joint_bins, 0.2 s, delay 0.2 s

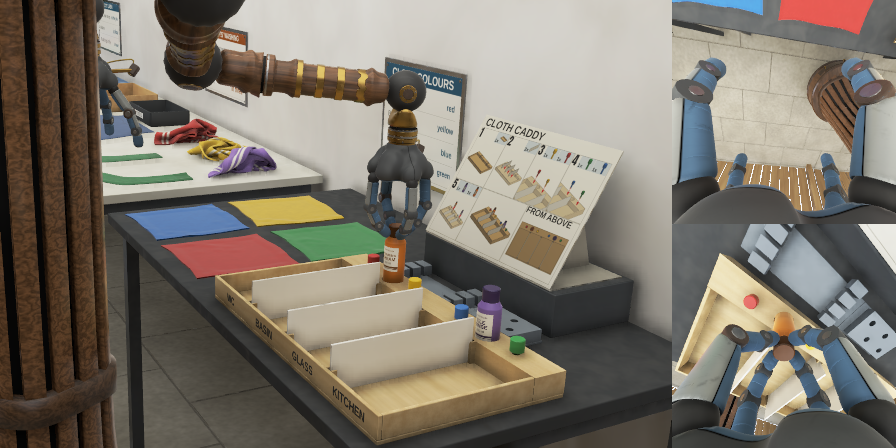R joints -49 70 99 100 -68 -85 73, 667 -248 982, 0 1 -100, -59 -81 -1, 25, tips 0 -23 178, 22 0 178, 0 22 179, -22 0 179. L joints 89 69 -92 131 73 -102 156, 465 426 1109, 0 0 -100, 42 -91 0, 195, tips 0 110 179, 110 0 179, 0 -110 179, -110 0 179. Torso joints 500. Base. Camera -902 -1104 1521, 81 52 -29, 55 -84 3

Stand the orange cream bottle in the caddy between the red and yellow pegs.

128 127 129 127 129 129 128 14 128 128 128 128 128 128 128 128 128 128 128 128 128 128 128 128 128 128 128 255 128 128 128 128 128 128 128 128 128 128 128 128 128 128 128 128
